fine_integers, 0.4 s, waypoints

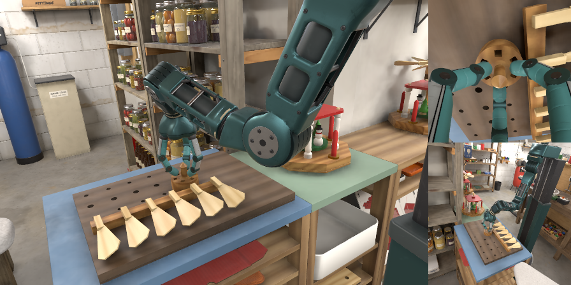R 470 165 876, 0 0 -100, -86 51 0, 27, tips 0 -20 153, 20 12 152, -19 11 153. Base. Camera -216 317 1213, 88 -30 -36, -35 -94 -6
46956,16522,87607,-15514,27284,4,2676,0,-2001,15281,2041,1178,15238,-1860,1074,15280,0,0,0

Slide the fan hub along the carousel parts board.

46981,16483,87711,-15513,27283,3,1148,0,-1055,15284,1435,860,15240,-1093,620,15287,-3,0,-5
